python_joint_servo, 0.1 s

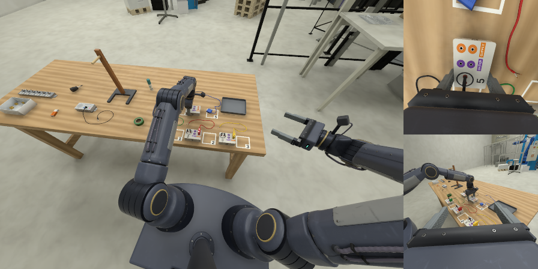R joints 12 12 -22 117 70 76 46, 434 -208 1107, 47 86 -19, 87 -48 -4, 110. L joints -1 74 -22 38 -3 67 95, 672 264 819, -1 7 -100, -99 -15 0, 70. Torso joints 523. Camera 42 16 1524, 53 13 -84, 24 -97 0
right.servo_j([0.205, 0.206, -0.377, 2.041, 1.228, 1.329, 0.800])
right.gripper.move(0.110)
left.servo_j([-0.025, 1.292, -0.380, 0.666, -0.056, 1.176, 1.662])
left.gripper.move(0.070)
torso.move(0.523)

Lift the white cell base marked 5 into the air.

right.servo_j([0.100, 0.219, -0.322, 2.101, 1.358, 1.072, 0.844])
right.gripper.move(0.098)
left.servo_j([-0.032, 1.292, -0.401, 0.677, -0.034, 1.177, 1.784])
left.gripper.move(0.060)
